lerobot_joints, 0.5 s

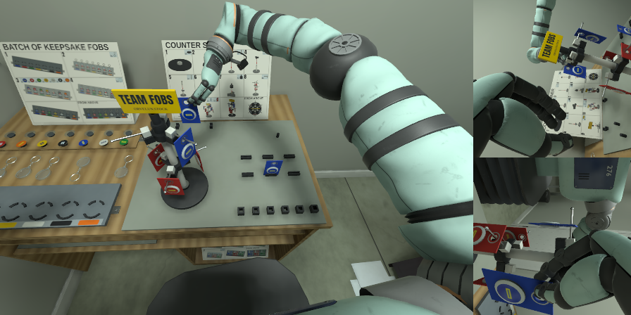R joints 103 25 -98 37 -50 123 -16, 521 18 268, 1 67 -74, -99 13 11, 0, tips 13 34 104, 21 43 105, 4 43 105. L joints -4 57 51 127 140 -94 -19, 332 365 311, 56 -20 -80, -30 85 -43, 14, tips 12 -26 105, 20 -53 106, 6 -53 105. Torso joints 290. Base. Head -10 48. Camera 110 -13 551, 60 -12 -79, -18 -98 2
{"right_j1.pos": 103.4, "right_j2.pos": 24.7, "right_j3.pos": -98.1, "right_j4.pos": 36.5, "right_j5.pos": -49.8, "right_j6.pos": 122.5, "right_j7.pos": -15.6, "right_grip.pos": 0, "right_thumb_x.pos": 12.8, "right_thumb_y.pos": 33.5, "right_thumb_z.pos": 104.5, "right_index_x.pos": 20.6, "right_index_y.pos": 43.1, "right_index_z.pos": 105.2, "right_middle_x.pos": 4.4, "right_middle_y.pos": 43.4, "right_middle_z.pos": 105.4, "left_j1.pos": -3.9, "left_j2.pos": 56.8, "left_j3.pos": 51.2, "left_j4.pos": 127.1, "left_j5.pos": 140.5, "left_j6.pos": -94.0, "left_j7.pos": -19.5, "left_grip.pos": 18, "left_thumb_x.pos": 12.1, "left_thumb_y.pos": -25.6, "left_thumb_z.pos": 104.7, "left_index_x.pos": 19.7, "left_index_y.pos": -52.7, "left_index_z.pos": 105.5, "left_middle_x.pos": 5.6, "left_middle_y.pos": -52.7, "left_middle_z.pos": 105.4, "t1.pos": 289.9, "forward.pos": 0.0, "left.pos": 0.0, "turn_left.pos": 0.0, "pan.pos": -10.3, "tilt.pos": 48.0}

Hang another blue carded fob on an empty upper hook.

{"right_j1.pos": 105.5, "right_j2.pos": 11.2, "right_j3.pos": -100.6, "right_j4.pos": 14.0, "right_j5.pos": -55.8, "right_j6.pos": 138.9, "right_j7.pos": -24.6, "right_grip.pos": 0, "right_thumb_x.pos": 14.0, "right_thumb_y.pos": 46.7, "right_thumb_z.pos": 99.2, "right_index_x.pos": 18.2, "right_index_y.pos": 36.4, "right_index_z.pos": 102.9, "right_middle_x.pos": 4.3, "right_middle_y.pos": 36.8, "right_middle_z.pos": 102.1, "left_j1.pos": -3.8, "left_j2.pos": 56.9, "left_j3.pos": 51.1, "left_j4.pos": 127.2, "left_j5.pos": 140.4, "left_j6.pos": -93.9, "left_j7.pos": -19.3, "left_grip.pos": 18, "left_thumb_x.pos": 12.1, "left_thumb_y.pos": -25.2, "left_thumb_z.pos": 105.0, "left_index_x.pos": 19.7, "left_index_y.pos": -52.8, "left_index_z.pos": 105.6, "left_middle_x.pos": 5.6, "left_middle_y.pos": -52.9, "left_middle_z.pos": 105.5, "t1.pos": 289.9, "forward.pos": 0.0, "left.pos": 0.0, "turn_left.pos": 0.0, "pan.pos": -10.3, "tilt.pos": 48.0}
